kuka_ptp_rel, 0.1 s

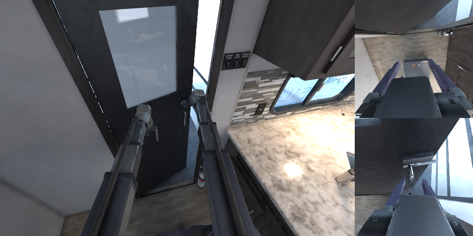R joints 12 128 148 11 -53 -19, 858 -309 1116, 62 2 -79, 6 -100 2, 46. L joints -16 105 105 0 -90 16, 637 3 1066, 0 0 -100, 0 -100 0, 80. Torso joints 815. Camera 42 -21 1772, 72 -18 -67, -24 -97 0

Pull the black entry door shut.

R: PTP_REL {A1 0.04, A2 -0.6, A3 -0.6, A4 0.33, A5 0.33, A6 -0.08}
